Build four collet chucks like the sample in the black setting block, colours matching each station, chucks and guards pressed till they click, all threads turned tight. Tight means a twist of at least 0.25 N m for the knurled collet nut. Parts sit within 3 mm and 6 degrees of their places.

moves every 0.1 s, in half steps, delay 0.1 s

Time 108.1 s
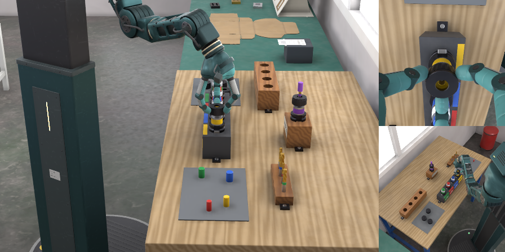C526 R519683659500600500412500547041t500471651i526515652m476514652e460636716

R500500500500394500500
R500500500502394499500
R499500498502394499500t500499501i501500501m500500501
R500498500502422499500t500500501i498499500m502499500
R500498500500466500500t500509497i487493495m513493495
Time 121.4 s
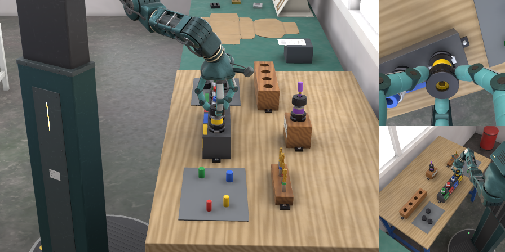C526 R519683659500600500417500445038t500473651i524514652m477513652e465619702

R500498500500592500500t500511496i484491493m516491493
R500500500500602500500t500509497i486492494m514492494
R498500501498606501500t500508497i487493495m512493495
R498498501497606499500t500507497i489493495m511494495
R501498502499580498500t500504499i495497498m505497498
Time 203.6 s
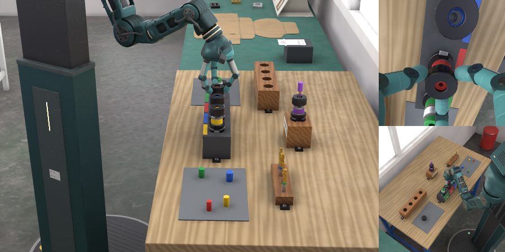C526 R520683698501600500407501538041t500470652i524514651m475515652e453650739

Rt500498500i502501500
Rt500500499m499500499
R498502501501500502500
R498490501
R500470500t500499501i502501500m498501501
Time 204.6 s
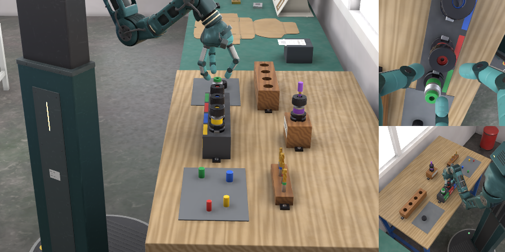C526 R520673705501600500405501530052t500465652i530517652m471517652e455650739

R487520596501472502500
R489530600500470500500
R492534598500470500500
R497536598503472501500
R503538597503472501500
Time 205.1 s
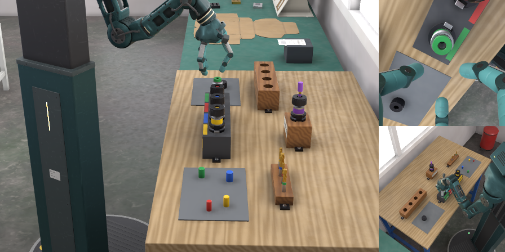C526 R516680731500600499400500504053t500465652i530517652m470518652e446655751

R507538596502470499500
R514538595502470499500
R518536595500472500500
R523536595500470500500
R528536592502470499500
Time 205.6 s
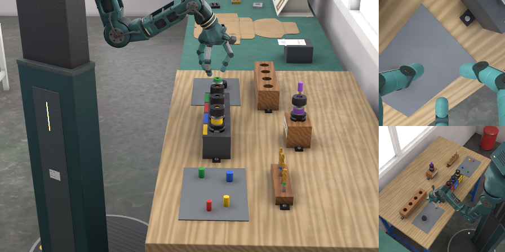C526 R520690758500600499403499476053t500465652i530517652m470518652e442657758

R531536593502472499500
R530538588502472499500
R528542580502474499500
R522540561502478499500
R514538538502484499500
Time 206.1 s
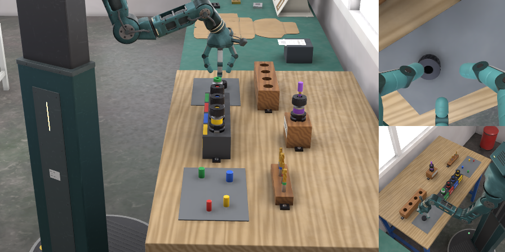C526 R527701781499600499412499452053t500465652i530517652m470518652e447655763

R508526518502490499500
R501512506
hold
hold
hold
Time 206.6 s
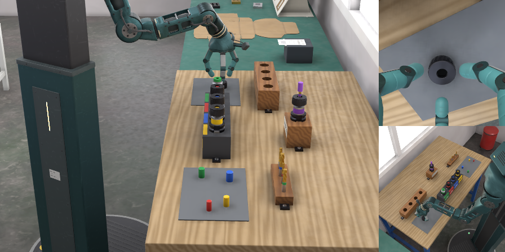C526 R528705785500600500416500446053t500465652i530517652m470518652e449655765

R502520499
R502538499t500503500i498499500m502499500
R501536497t500505500i496497500m504498500
R499522498t500505500
R500510500t500505500i496497500m504498500
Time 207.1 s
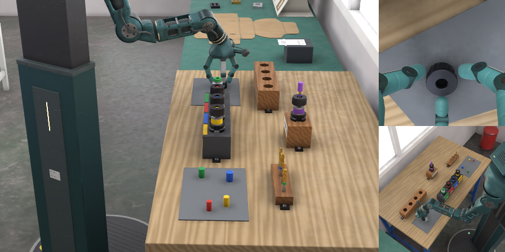C526 R528712785499600500416500447047t500469652i527516652m472516652e449655765

R498504501t500504500i496498500m504498500
Rt500501500i499499500m501500500
R500502500t500506498i492495497m507496497
Rt500514495i483490492m516491493
R500500500t500518493i478488489m521488490
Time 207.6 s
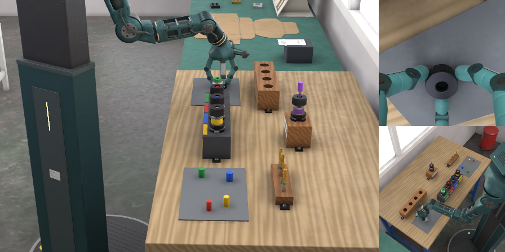C526 R528713785500600500415500447039t500473652i524514652m476514652e448655765

Rt500516493i480488490m519489491
Rt500513494i484491492m515491493
R500496500t500508496i489493495m510494496
R499480498499498498500t500508497m509495496
R500460496t500511496i486492494m513493495
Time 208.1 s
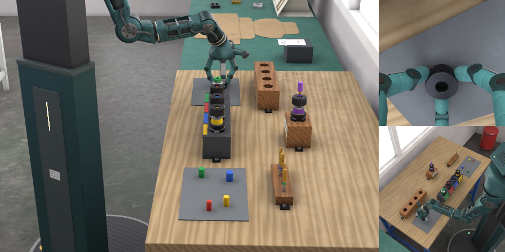C526 R528712785500600500416500446038t500473652i523513652m476514651e448655765

R497440481500494500500t500515494i481489491m518490492
R497426465501490502500t500518492i478487488m521488489
R494426444501488502500m520488490
R493434426500486500500t500517493i479488489
R490446412500486500500
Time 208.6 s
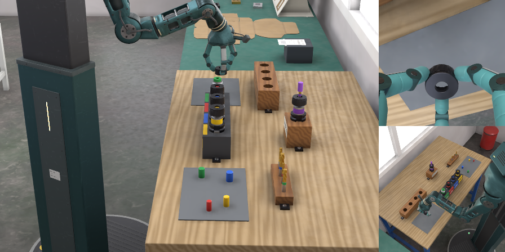C526 R527695775500600500420500440037t500473651i523513652m477513651e449655762

R489456406499486503500
R491460405499486503500
R491462405500486500500
R488464404500488500500
R489462406498488501500
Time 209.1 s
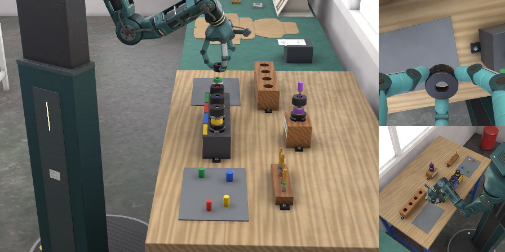C526 R525684750501600501429501430037t500473652i523513652m477513651e453653753

R491462405499486503500
R491466405499486503500
R490474412500488500500
R490484423500490500500
R493498447498492501500
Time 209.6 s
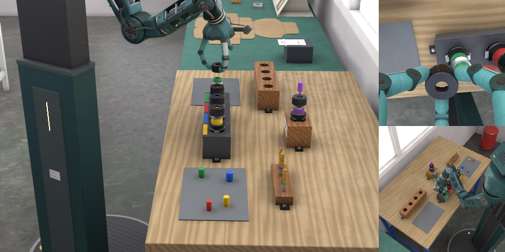C526 R522675725501600501438501422037t500473652i523513652m477513651e459648740

R497510470
R498510488
hold
R500500500
hold
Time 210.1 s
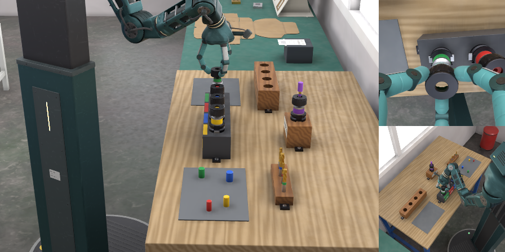C526 R522677718500600500440500420037t500473652i523513652m477513651e460646736

R500500500500498500500
hold
R500502500
R498508501
R498514501
R500520500
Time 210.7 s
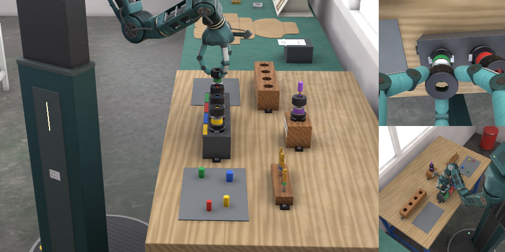C526 R522678718500600500440500420037t500473652i523513652m477513651e460647736

R500520500
R498516501
R500508500
R500502500i480487489m518488491
Ri480487489m519488491
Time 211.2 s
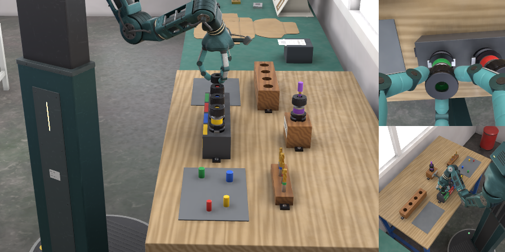C526 R522682718500600500440500420037t500473652i523513652m477513651e458647737

Ri480487489m518488491
Ri480487489m518488491
R500502500500524500500i480487489m519488491
R500502500500564500500i480487489m519488491
R498502501500590500500i480486489m519488490
R498502501500600500500i480486489m519488490
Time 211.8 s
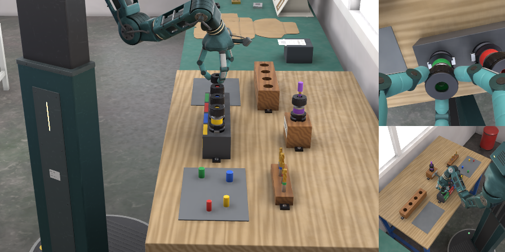C526 R522682718500600500424500435037t500473652i523513651m477513651e456649739

R498502501500602500500i480486489m519488491
R498502501499602498500i479486489m519488491
R500500500499582498500t500509497i489493495m510494496
R500500500499542498500t500501500i499500500m501500500
R500500500500490500500t500499500i501500500m499500500
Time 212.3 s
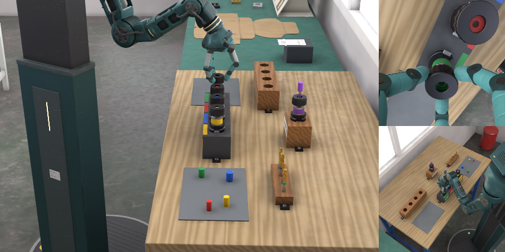C526 R521682718500600501401500517037t500473652i523513652m477513651e450653747

R500500500499436503500t500498500i501501500m499501500
R500500500498404501500
R500500500500394500500
R500500500502392499500
R502500499502392499500
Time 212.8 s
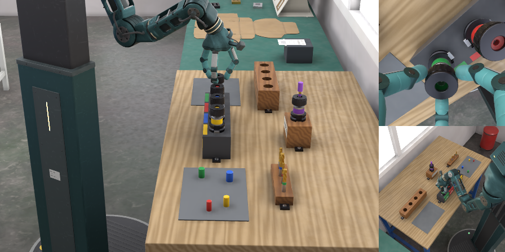C526 R521682718499600499408499462042t500470652i525514652m475514652e453651742

R502498499502416499500t500502499i497498499m502499499
R502498499501458502500t500510497i487492495m512493496
R500500500501512502500t500518493i478487489m521488490
R500500500500564500500t500520492i476486487m524486487
R498500501499596498500t500517493i479488489m522487489
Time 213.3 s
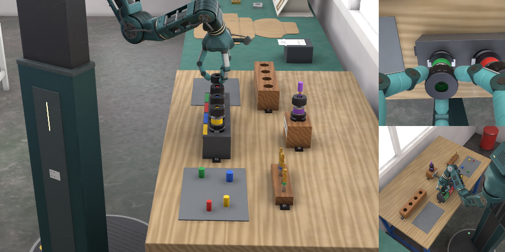C526 R522682718500600500440500420037t500473651i523513651m477513651e459647737

R498498501499606498500t500515494i482489491m518489491
R500498500500608500500t500513495i484491493m516491493
R500500500500608500500t500512496i485492494m514492494
R500498500497584499500t500506498i492496497m507496497
R500498500497542499500t500500499i499500500m501500500
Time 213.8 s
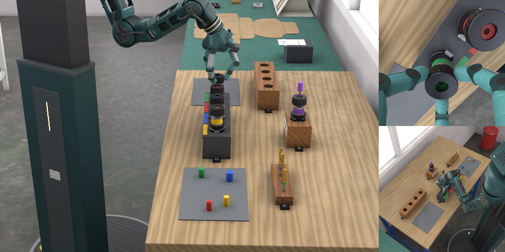C526 R521682718500600501400500504037t500473652i523513651m477513651e451653745

R500500500500490500500t500499500i501500500m500500499
R500500500500436500500t500499500i501501500m499500500
R500500500500402500500
R500500500500392500500
R500500500500392500500
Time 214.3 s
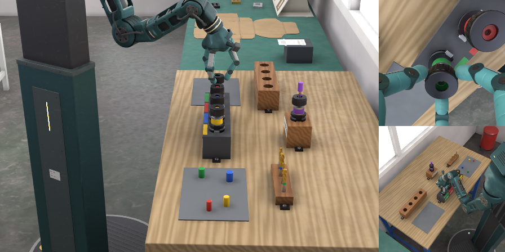C526 R521682718500600500402500481042t500470652i525514652m475514651e452652744

R500500500501394502500
R500500500503416501500t500502499i497498499m503498499
R502500499502458499500t500511497i486492495m513492495
R500500500500512500500t500518493i477487488m522487489
R500498500500564500500t500520492i475486487m525486487
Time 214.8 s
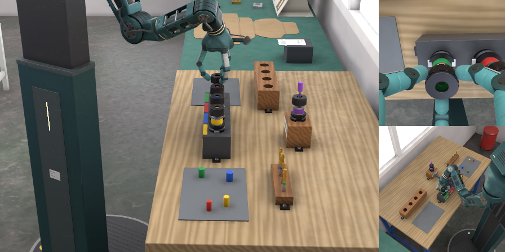C526 R521682718500600500445500417039t500472651i524514652m476514651e459647737

R500498500500596500500t500517493i478488489m522487489
R500498500500606500500t500515494i482489491m519489491
R500498500499608498500t500513495i484491492m516491492
R498498501499608498500t500511496i486492494m514491494
R500498500499584498500t500506498i493496497m508495497
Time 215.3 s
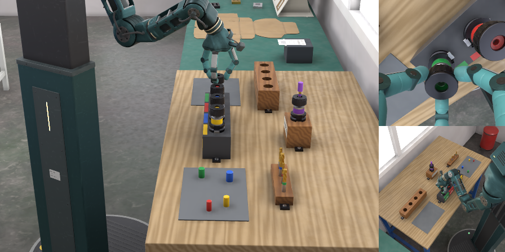C526 R521682718500600500401500483037t500473651i523513651m477513651e452652744

R500498500499542498500t500501500i499500500m501500500
R500500500498490501500t500499500i501500500m499500500
R500500500499436503500t500499500i501500500
R500500500501402502500
R500500500500392500500
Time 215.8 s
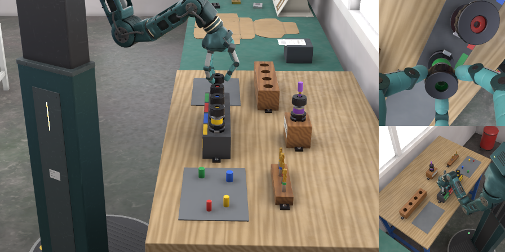C526 R521682718500600500400500500041t500471652i525514652m475514652e451653745

R500500500502392499500
R500500500503394501500t500500499m500500499
R500500500503416501500t500502499i497498499m502499499
R500500500502456499500t500509497i488493495m511493496
R500500500500512500500t500517494i479488490m521488490
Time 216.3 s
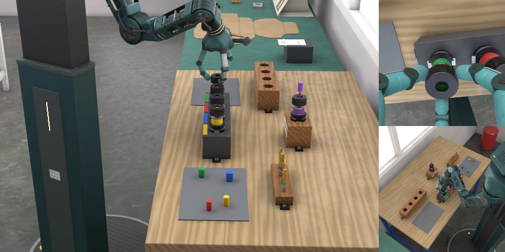C526 R521682718500600500441500419041t500471651i525514652m475514651e458647737

R500500500500566500500t500523490i472484484m529483484
R498498501500596500500t500520491i475485486m526485486
R498498501500606500500t500518492i478487488m523487488
R501498502500608500500t500516494i481489491m520488490
R498498501497608499500t500514495i483490492m518489492
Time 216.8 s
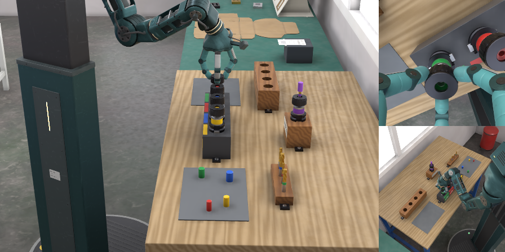C526 R521682718500600501407500464036t500473651i522513651m477513651e453651742

R500498500497584499500t500507497i491495496m510494496
R501498502499542498500t500501500i499500500m501500500
R501500502500490500500t500499500i501500500m499500500
R500500500498436501500t500499500
R500500500498402501500
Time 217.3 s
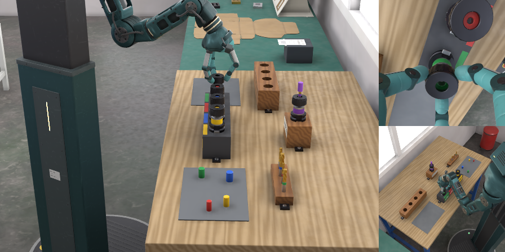C526 R521682718500600501401500516040t500471652i524514652m476514652e450653747

R500500500500394500500
R500500500503394501500
R500500500503392501500t500501499
R502500499502416499500t500502500i496498499m503498499
R502498499500458500500t500510497i486492495m513492495
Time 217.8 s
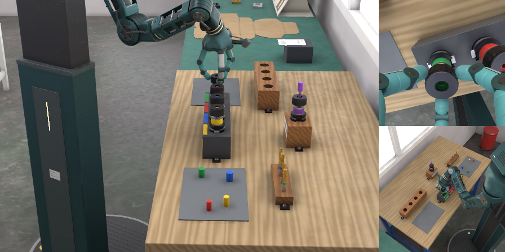C526 R521682718500600500430500428041t500471652i525514652m476514652e457648738

R500498500500510500500t500518493i476486488m524486488
R500500500500564500500t500520491i475485486m526485485
R498500501500598500500t500517493i479488488m522487488
R499498503500608500500t500514495i482490491m519489491
R499498503500608500500t500512495i484491492m517490492
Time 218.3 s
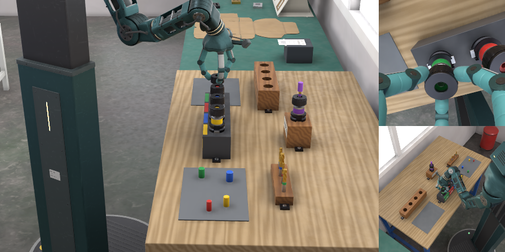C526 R521682718500600500416500446037t500473651i522513651m477513651e455650740

R499498503499606498500t500511496i485492493m516491493
R501498502497584499500t500506498i492496497m508495497
R501498502497544499500t500501500i499500500m501500500
R500500500499490498500t500499500i501500500m499500500
R500500500500436500500t500499500
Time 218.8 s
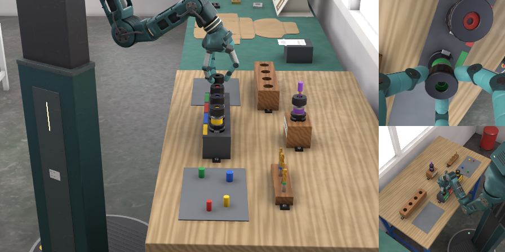C526 R521682718500600500402500521039t500472652i524514652m476514652e450653747

R500500500499404503500
R500500500500394500500
R502500499502392499500
R500500500500392500500t500501499
R500498500500416500500t500502499i497498499m503498499
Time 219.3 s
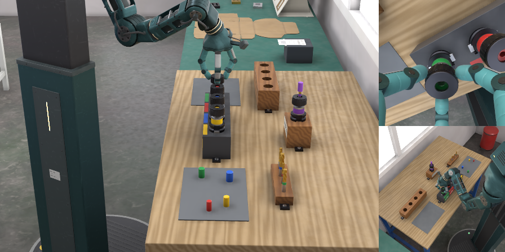C526 R521682718500600500417500444041t500470652i525514652m475514652e455650740

R502498499503458501500t500510497i487493495m513493495
R500500500501488502500t500517494i477487489m522487489
R500500500500498500500t500520492i473485485m527485485
Rt500517493i477487487m524486487
Rt500514494i480488490m520488490
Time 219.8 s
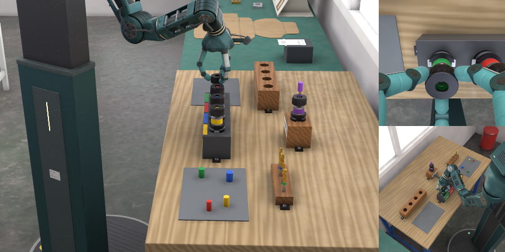C526 R521682718500600500446500416037t500473651i523513651m477513651e459647737

Rt500512496i482490492m518490492
R500500500500524500500t500510496i485491493m515491493
R500500500500566500500t500509497i486492494m514492494
R500500500498598501500i487493495
R500500500498606501500t500508497m513493495
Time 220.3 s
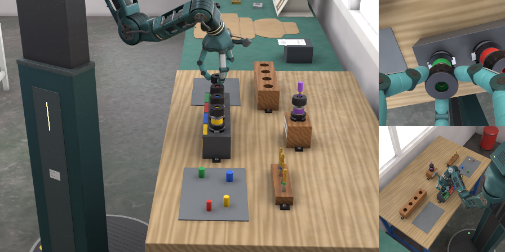C526 R521682718500600500422500438037t500473651i523513651m477513652e457649738

R500500500499606498500i488494495m512493495
R498500501499608498500t500507497i488494495
R500500500499584498500t500504499i494497498m506497498
R500500500499542498500t500501500i499500500m501500500
R500500500498490501500t500499500i501500500m499500500
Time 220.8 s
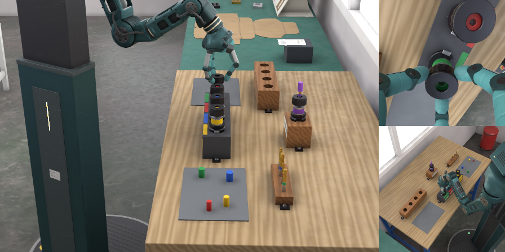C526 R522682718500600500402500520039t500473651i524514652m476514652e450653747

R500502500499436503500t500498500i501501500m499501500
R500502500501404502500
R500500500502394499500
R500498500502392499500
R500498500500392500500
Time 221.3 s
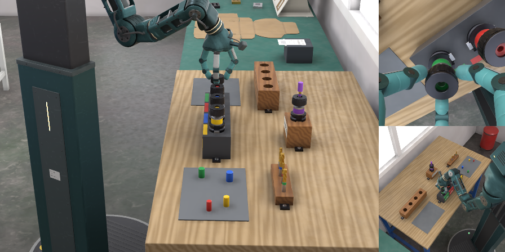C526 R521683718500600500412500452042t500470652i525515652m475515652e453651742

R500500500500416500500t500499501
R502500499503458501500t500508498i489494496m511494496
R500500500503512501500t500517494i478488490m521488490
R500498500500564500500t500521491i473485485m527485485
R498498501498596501500t500515493i478487488m523487488
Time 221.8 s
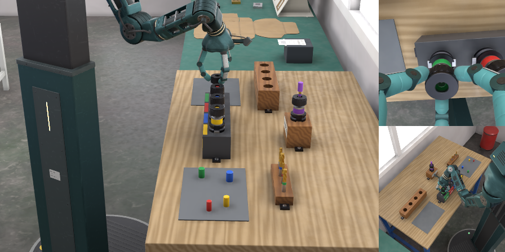C526 R522683718500600500435500424037t500473651i523513651m477513651e458647737

R498498501499606498500t500512495i482490491m518489491
R498498501499608498500t500509496i485491493m515491493
R498498501499608498500t500508497i486492494m514492494
R500498500499586498500t500504498i493496497m507496497
R500498500497544499500t500501500i499500500m501500500
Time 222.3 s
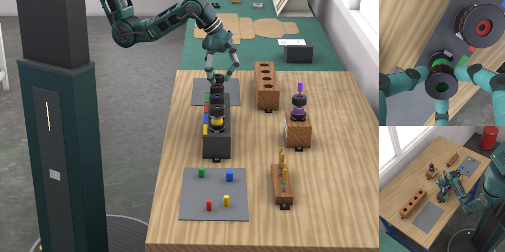C526 R521683718500600501401500511037t500473651i523513652m477513652e451653746

R500498500498490501500t500499500i501500500m499500500
R500498500500436500500t500499500i501501500m499501500
R500500500500404500500
R499500498500394500500
R500500500500392500500
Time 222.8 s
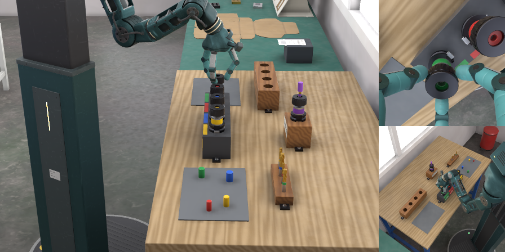C526 R521683718500600500404500471042t500471652i525515652m475515652e452652744

R500500500501392502500
R500500500503416501500t500502500i496498499m504498499
R502498499502458499500t500511496i484491493m516491493
R500500500500512500500t500520492i474485486m526485486
R500500500500566500500t500520491i474485485m527485485
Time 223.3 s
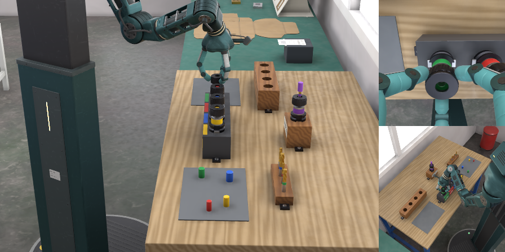C526 R522683718500600500444500417038t500473651i523513651m476514651e459647737

R500498500500596500500t500517493i477487488m523486488
R498498501500606500500t500514494i479488490m521488490
R498498501499608498500t500513495i481489491m519489491
R498498501497608499500t500512496i482490492m518490492
R500498500497584499500t500506498i491495496m509495496
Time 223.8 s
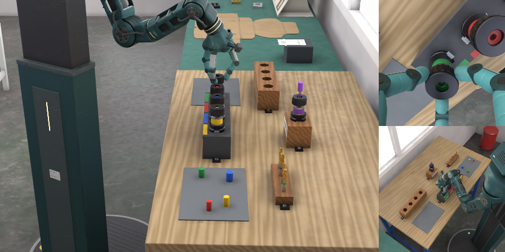C526 R521683718500600501400500493037t500473651i523513651m477513651e451652744

R500498500499542498500t500501500i499500500m501500500
R500500500500490500500t500499500i501500500m499500500
R498500501498436501500
R497500499498404501500
R499500498501394502500
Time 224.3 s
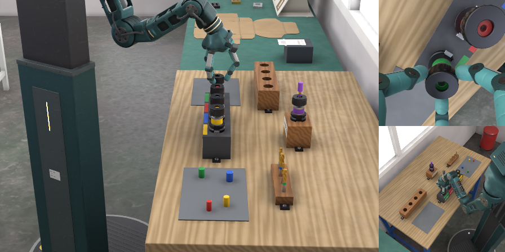C526 R521683719500600500400500491041t500471652i525514652m475514652e451653746

R500500500503392501500t500501499
R500500500502392499500
R502498499502416499500t500502500i497498499m503498499
R502498499500456500500t500510497i486492495m514492495
R500500500500510500500t500519493i475486488m524486488
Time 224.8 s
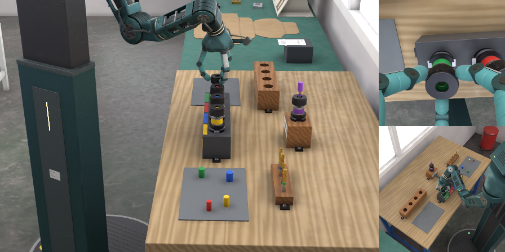C526 R522682718500600500444500417040t500472651i525514652m476514652e458647737

R500500500500566500500t500521491i473484485m528484484
R500500500500598500500t500518492i477487487m524486487
R498500501500606500500t500515494i480489490m520489490
R500500500500608500500t500512495i483491492m517490492
R500500500500608500500t500511496i485492493m515491493
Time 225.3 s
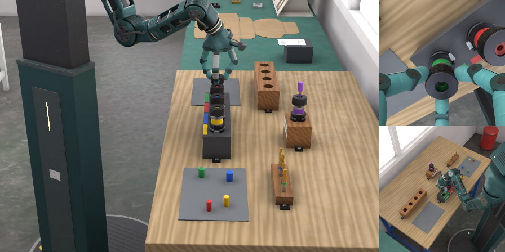C526 R521683718500600501404500473037t500473651i523513651m477513651e453651742

R500498500497584499500t500505498i492496497m508495497
R500500500497542499500t500501500i499500500m501500500
R500500500500488500500t500499500i501500500m499500500
R500500500500436500500t500499500i501500500
R500502500500404500500
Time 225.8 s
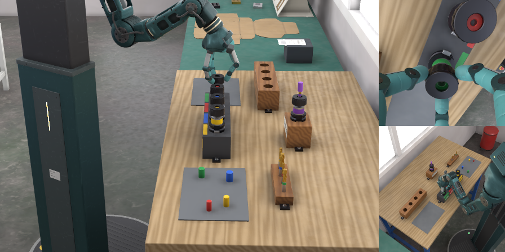C526 R521683718500600500400500509041t500471652i525514652m475514652e450653747

R500500500500394500500
R500498500500392500500
R500500500501392502500
R500500500503416501500t500502500i497498499m503498499
R502498499502458499500t500510497i487492495m513492495
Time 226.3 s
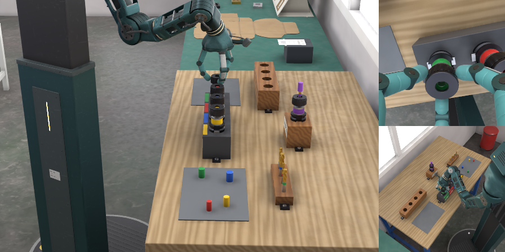C526 R521683718500600499436499423041t500471652i525515652m475514652e457649739

R500498500500510500500t500517493i478487489m522487489
R500500500500564500500t500518492i477487488m524486487
R500498500500598500500t500515494i481489491m520489490
R500498500500606500500t500512495i483490492m517490492
R500498500499608498500t500511496i485491493m516491493
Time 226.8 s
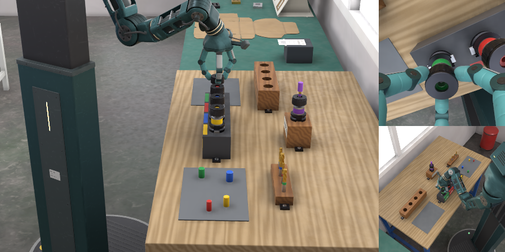C526 R521683718499600500411500455037t500473651i523513651m477513651e455650740

R500498500499608498500i486492494m515492493
R500498500499584498500t500505498i493496497m508496497
R500498500499542498500t500501500i499500500m501500500
R500498500500488500500t500499500i501500500m499500500
R500500500499436503500t500499500i501500500
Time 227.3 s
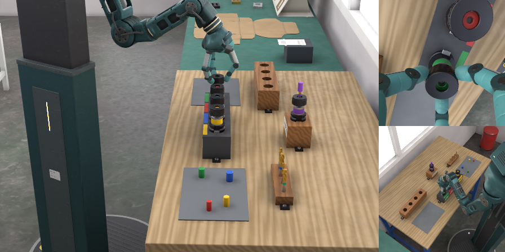C526 R521683719500600500402500520040t500472652i524514652m476514652e450653747

R499500498498404501500
R499500498500394500500
R500500500503392501500
R500500500503392501500
R500500500503414501500t500502500i497498500m503498499
